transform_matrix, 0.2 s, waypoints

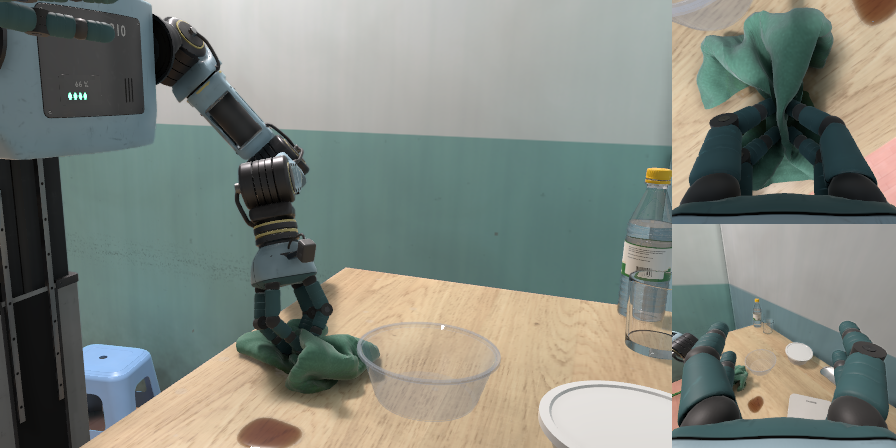R 432 -335 420, 73 68 -7, 68 -72 11, 112, tips 19 -66 131, 19 66 131, -19 66 131, -19 -66 131. L 434 -16 23, 31 -24 -92, -62 -79 0, 0, tips 19 3 130, 19 -12 130, -19 -9 131, -19 8 131. Camera 755 -689 352, -36 91 -22, 93 37 1
right matrix: -0.027 0.683 0.730 0.432 0.132 -0.722 0.680 -0.335 0.991 0.115 -0.071 0.420; gripper: 0.112; thumb: 0.019 -0.066 0.131; index: 0.019 0.066 0.131; middle: -0.019 0.066 0.131; ring: -0.019 -0.066 0.131
left matrix: 0.723 -0.617 0.312 0.434 -0.568 -0.787 -0.242 -0.016 0.395 -0.002 -0.919 0.023; gripper: 0.000; thumb: 0.019 0.003 0.130; index: 0.019 -0.012 0.130; middle: -0.019 -0.009 0.131; ring: -0.019 0.008 0.131

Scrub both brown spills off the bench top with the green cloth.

right matrix: -0.027 0.681 0.731 0.433 0.132 -0.723 0.678 -0.336 0.991 0.115 -0.070 0.420
left matrix: 0.725 -0.615 0.311 0.429 -0.566 -0.789 -0.239 -0.054 0.393 -0.003 -0.920 0.018; thumb: 0.018 -0.019 0.115; index: 0.019 0.022 0.108; middle: -0.019 0.026 0.106; ring: -0.019 -0.027 0.106
